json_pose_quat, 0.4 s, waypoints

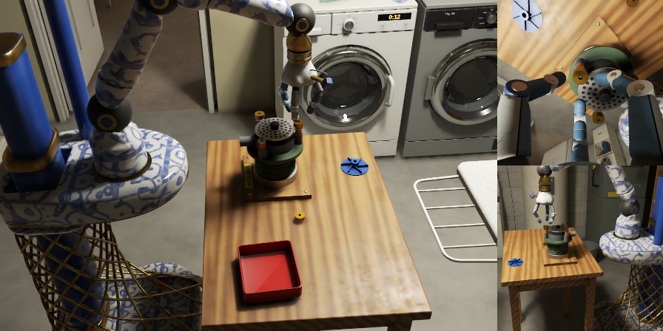R 541 29 1021, 0 0 -100, -98 -22 0, 44, tips 0 -30 147, 26 15 146, -26 15 147. Base. Camera 410 -1196 1784, -1 80 -61, 100 -3 -4
{"arm": {"position": [0.541, 0.029, 1.021], "rotation": [0.002, -0.781, 0.625, 0.000], "gripper": 0.044, "thumb": [0.000, -0.030, 0.147], "index": [0.026, 0.015, 0.146], "middle": [-0.026, 0.015, 0.147]}, "base": [0.000, 0.000, 0.000]}

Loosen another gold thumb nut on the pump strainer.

{"arm": {"position": [0.541, 0.028, 1.015], "rotation": [0.003, -0.782, 0.623, 0.000], "gripper": 0.038, "thumb": [0.000, -0.025, 0.147], "index": [0.023, 0.013, 0.147], "middle": [-0.021, 0.012, 0.147]}}
